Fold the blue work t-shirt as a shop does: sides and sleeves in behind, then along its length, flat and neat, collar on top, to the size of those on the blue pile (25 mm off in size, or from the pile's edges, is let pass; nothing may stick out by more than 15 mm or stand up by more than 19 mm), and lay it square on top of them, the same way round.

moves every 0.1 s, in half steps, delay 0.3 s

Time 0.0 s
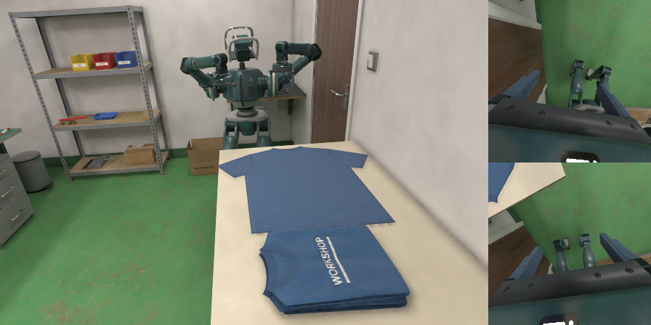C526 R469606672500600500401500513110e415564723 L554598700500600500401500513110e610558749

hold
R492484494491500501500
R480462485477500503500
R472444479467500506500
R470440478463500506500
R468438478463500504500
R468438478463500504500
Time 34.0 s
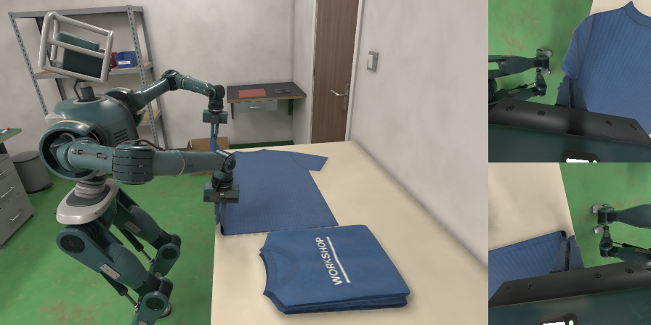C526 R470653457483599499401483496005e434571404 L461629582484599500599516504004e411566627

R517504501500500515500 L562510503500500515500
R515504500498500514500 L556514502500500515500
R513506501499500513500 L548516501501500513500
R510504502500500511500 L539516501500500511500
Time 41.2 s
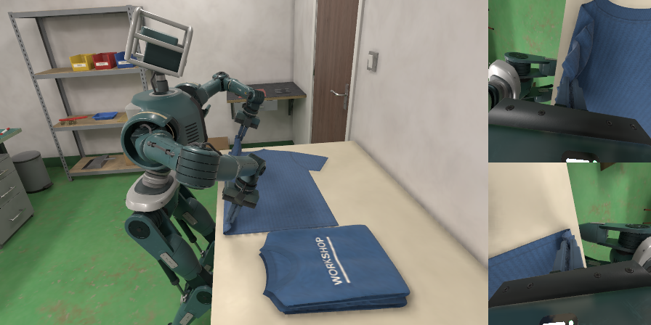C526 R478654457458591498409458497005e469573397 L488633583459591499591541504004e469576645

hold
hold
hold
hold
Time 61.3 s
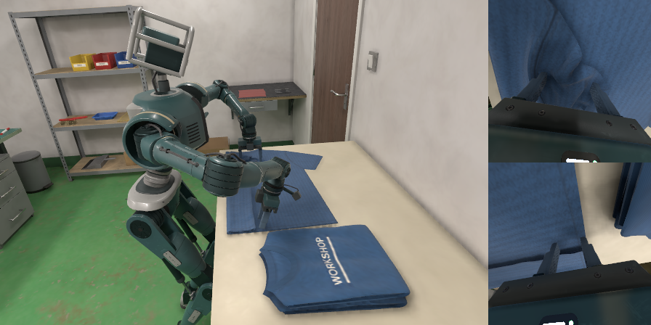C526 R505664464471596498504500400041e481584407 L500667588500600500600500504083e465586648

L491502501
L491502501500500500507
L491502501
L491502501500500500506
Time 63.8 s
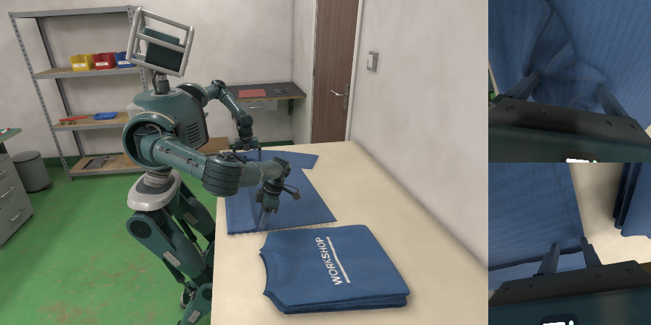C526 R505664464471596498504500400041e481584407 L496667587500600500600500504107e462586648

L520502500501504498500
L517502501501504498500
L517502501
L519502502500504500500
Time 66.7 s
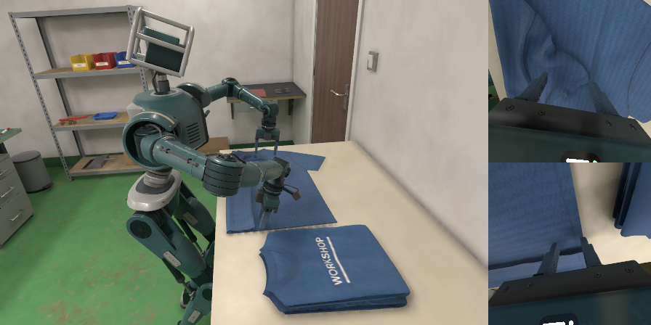C526 R505664464471596498504500400041e481584407 L520654587484599500599515496080e480582640

L550486495500500520494e553496453
L549486497498500519500e552500450
L549488497498500519500e547502451
L534492497499500513500
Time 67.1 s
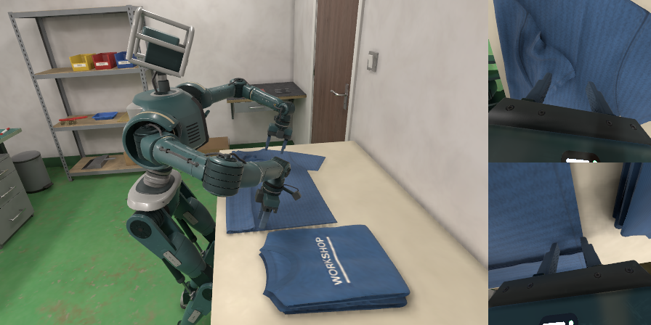C526 R505664464471596498504500400041e481584407 L530652586470595499595530496066e490582632

hold
hold
L499500502
L499500502
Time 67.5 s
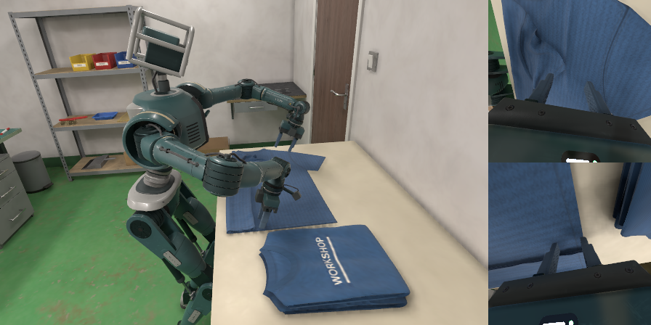C526 R505664464471596498504500400041e481584407 L540649585458591498591542495060e500582623

L479502513502500496500
L453506528502498490497
L436508538501496487500
L433510539501496487500
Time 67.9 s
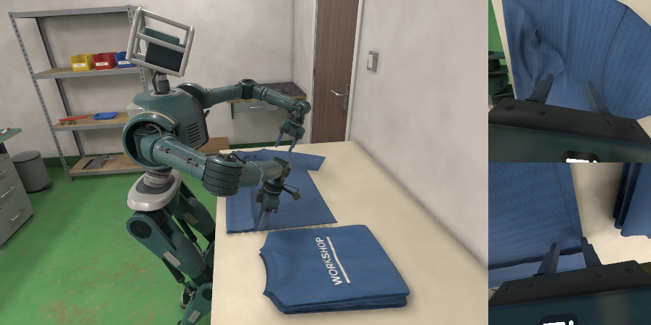C526 R505664464471596498504500400041e481584407 L540649586458591498591542495060e500582622

L436510538501496487500
L436510538501496487500
L436508538501496487500
L434508537501496487497
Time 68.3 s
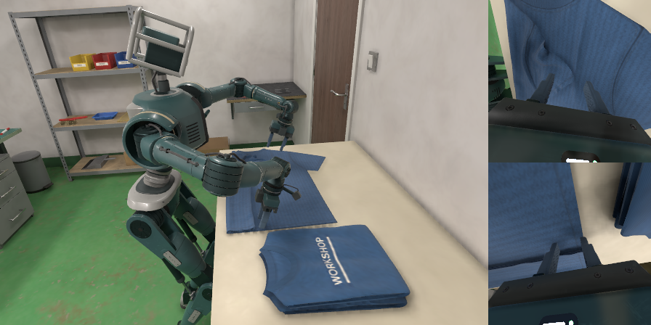C526 R505664464471596498504500400041e481584407 L528651592466594499594534498057e488581634

L434508537501496487500
L436508538501496487500
L440510538501496487500
L445510533501496487500
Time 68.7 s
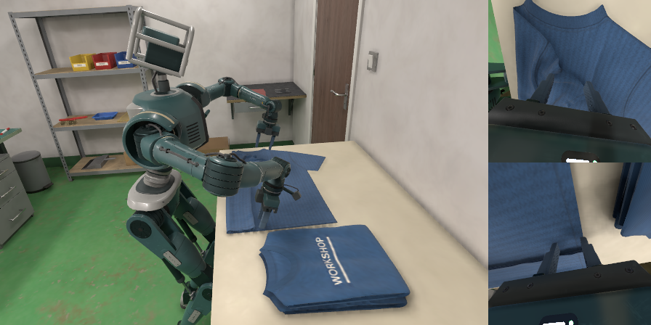C526 R505664464471596499504500400041e481584407 L515652600475597499597525500055e471582645

L453514528500498489500
L464516524501500492500
L472518519501500494500
L478518515500500496500
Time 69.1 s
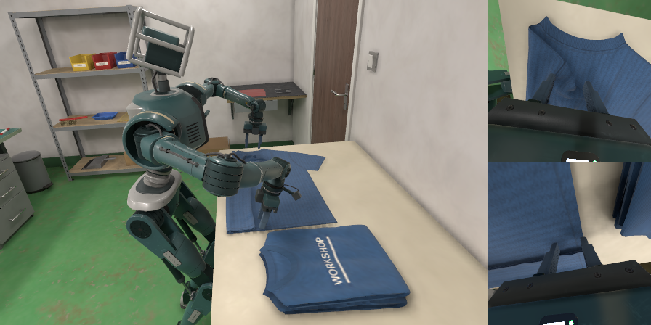C526 R505664464471596499504500400041e481584407 L502654607484599500599516504054e452583651

L482520512500500496500
L484520513501500494500e468506497
L487524510
L496528505
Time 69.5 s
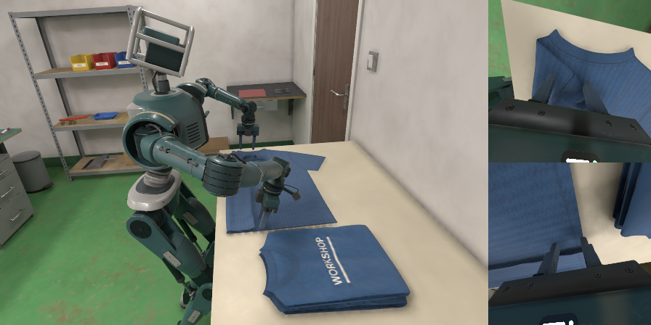C526 R505664464471596498504500400041e481584407 L495658611490599500599510504054e442583652

L500528500
L501526498
L500520500
L500516500500500500497
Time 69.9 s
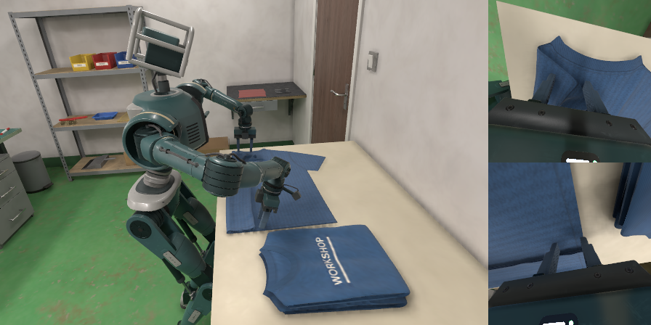C526 R505664464471596498504500400041e481584407 L493663613493600500600507504054e438584652

L500510500498500499508
hold
hold
hold
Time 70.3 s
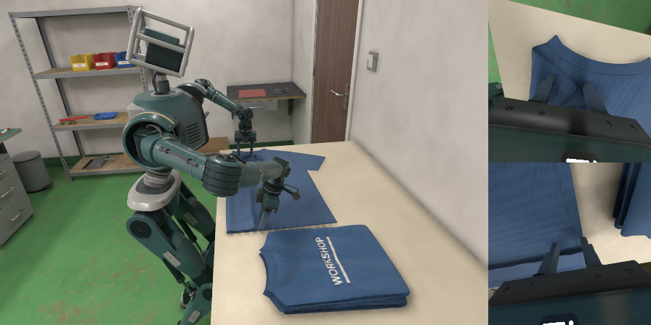C526 R505664464471596498504500400041e481584407 L493667613493600500600507504051e440583652

hold
L496506500501500503506
L494506499501500503511
L494506499
L493506501499498502506
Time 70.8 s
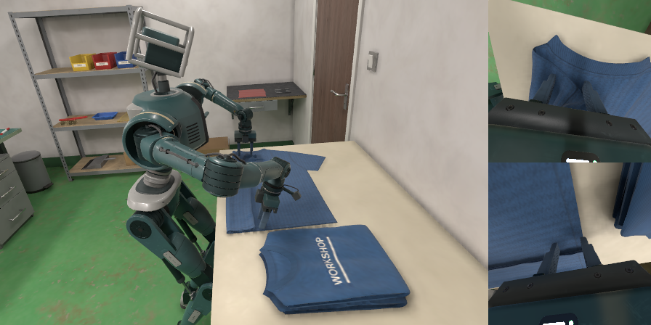C526 R505664464471596499504500400041e481584407 L493667613494600500600506504052e440583652

L491506501
L493506501500500500505
L491506501
L491506501499500502505
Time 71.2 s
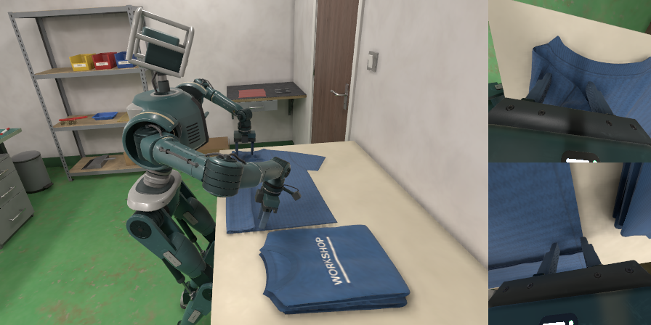C526 R505664464471596499504500400041e481584407 L492667613494600500600506504068e438583652

L491506501
L491506501499500502506
L491506501
L493506501
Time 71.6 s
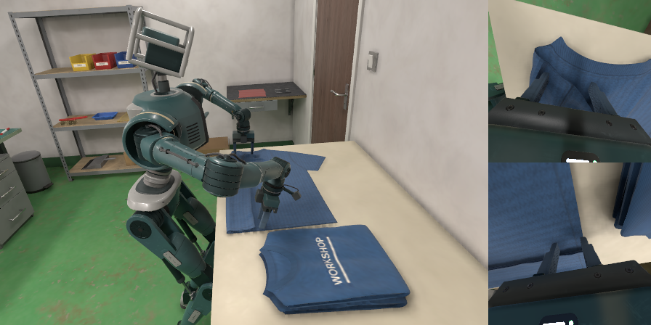C526 R505664464471596498504500400041e481584407 L491667613495600500600505504077e437583652

L493506501501500503500
hold
hold
hold
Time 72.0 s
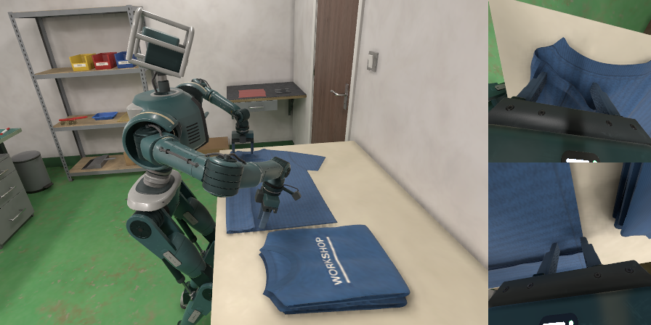C526 R505664464471596498504500400041e481584407 L490667613496600500600504504083e436583652

hold
L493506501499500502504
L491506501499500502509
R500500500 L489506500
L493506501501500503505
L491506501
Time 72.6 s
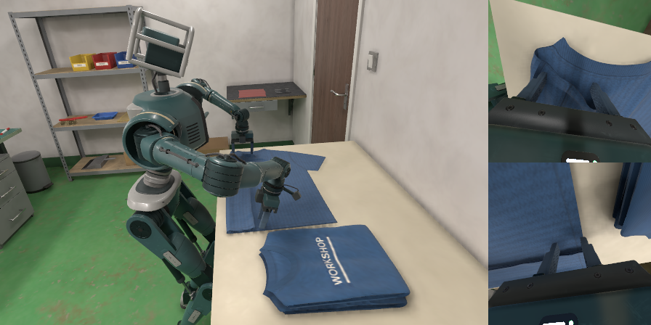C526 R505664464471596498504500400041e481584407 L490667613496600500600504504084e435583652

L491506501499500502505
L491506501
L491506501501500503505
hold
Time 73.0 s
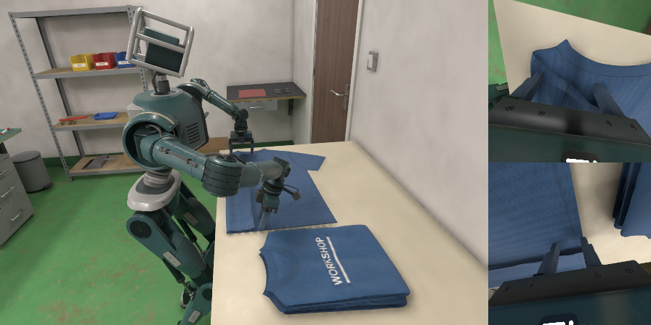C526 R505664464471596498504500400041e481584407 L488667613496600500600504504096e434583652

L491506501499500502505
L491506501
L491506501
hold
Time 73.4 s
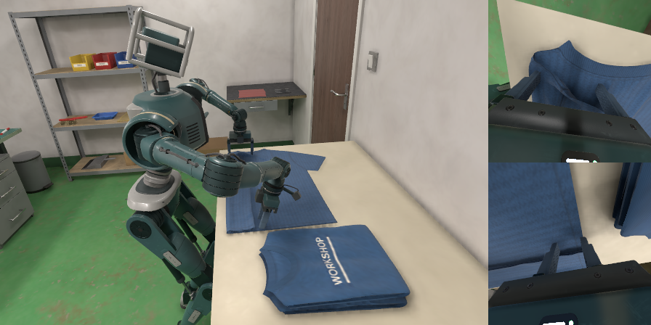C526 R505664464471596498504500400041e481584407 L487667613496600501600504504108e433582652

hold
hold
hold
R508486501498508499500 L497486501500500504497
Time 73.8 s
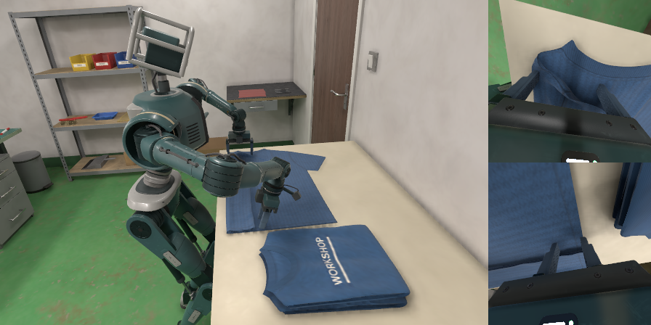C526 R505664464471596498504500400041e481584407 L486667613497600500600503504110e432582652

R515474500497516497500 L500468500500500504493
R522468501496518494500 L510458498
R522472499494520493500 L519460495500500500495
R529478499493526495500 L539466491
R533482499493534495500 L556472487502500501493
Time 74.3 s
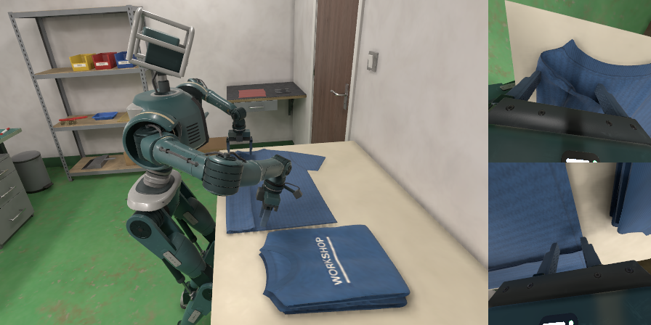C526 R506661464472596499499499400041e481583406 L486664613496600500600504504103e431582652

R538486497492538494500 L569476482
R540488498492538494497 L576480480500500500493
R540488498492536494500 L580480480
R541488496492536492500 L582480481500500500493
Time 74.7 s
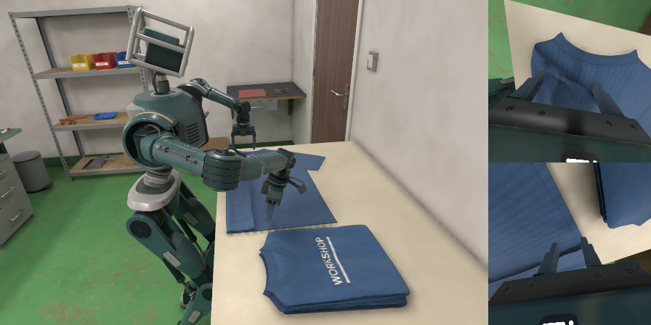C526 R513656464476597500477494403041e482580407 L495656611495600500600505504091e441583652

R543488497492538492500e509486515 L582480481e581494484
R543488497492538494500 L580482480500500500493e579490479
R541490496492538494500 L580482482e574490475
R538492497494536493500 L578486481500500500494e569490471
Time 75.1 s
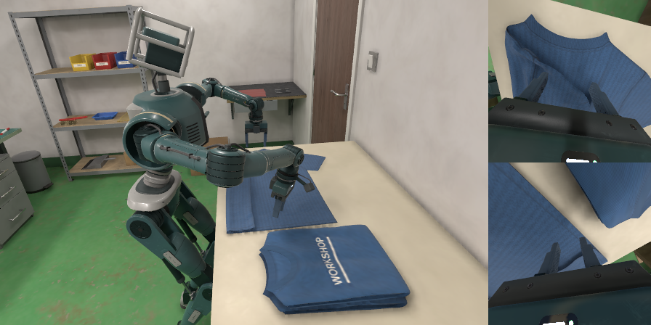C526 R521653463480598500451490413038e484578410 L512652607495600500600505504077e458583650

R538496497496536494500 L576492480
R538496497496534494500 L576498480500500500495
R538500497495534496500 L573502481
R538502497496532494500 L573504481501500498494
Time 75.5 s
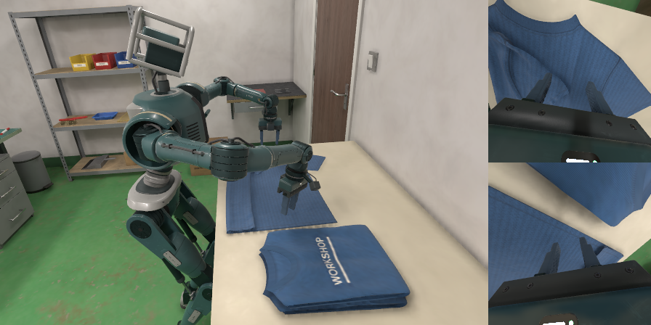C526 R530651462484599500429489430038e486577413 L529649603494600500600506504064e473581644

R538502499496532494500 L571506481
R538502497498534495500 L573506481500500500494
R538502499498534495500 L572504483
R538502497496534494500 L572506483501500498495
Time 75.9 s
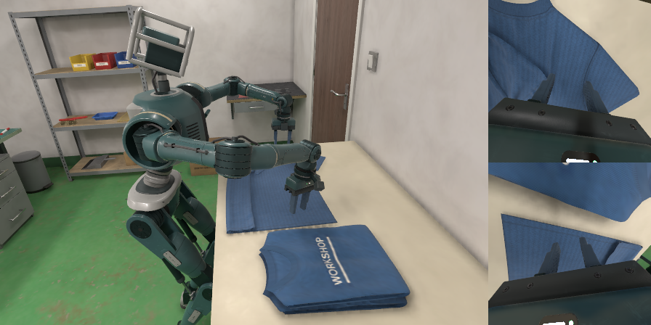C526 R537651462487599500416489447038e488577415 L542649600494600500600506504053e483581638

R538502497496532494500 L571506481
R538502497496532494497 L571506481500500500494
R538502497498532495500 L573506481e549500432
R536502498497532497500 L568504483e546506428
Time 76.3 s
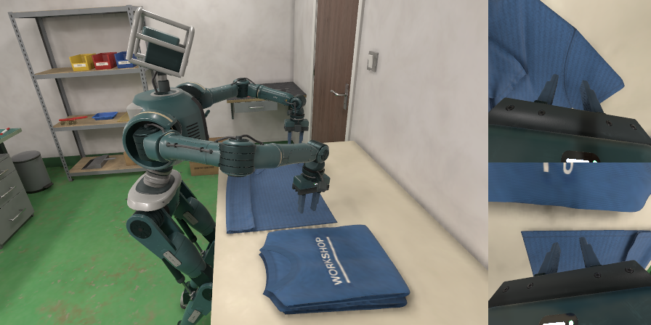C526 R546651462491600500404492472038e491578420 L559651596495600500600505504042e498582625

R522502499497520497500 L546500489e527504453
hold
hold
R500498500500500500500
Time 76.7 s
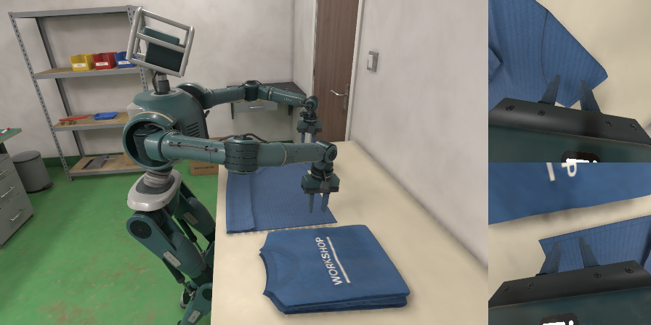C526 R553652461494600500400494493035e493579423 L572651592494600500600506504036e506583614

hold
R500500500
hold
B501500500
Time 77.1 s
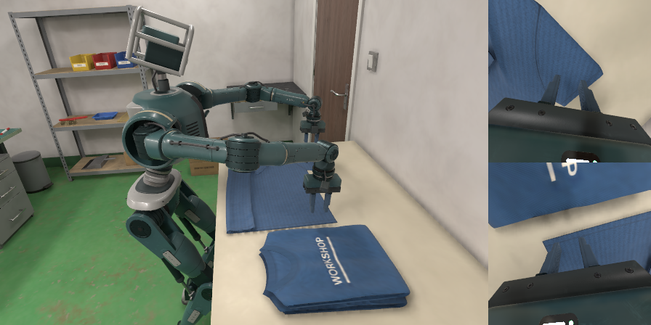C526 R554652461495600499400495496035e494578424 L574652592494600500600506504036e507583612

B503501500
B505501500
B507501500
B508502500
B509502499
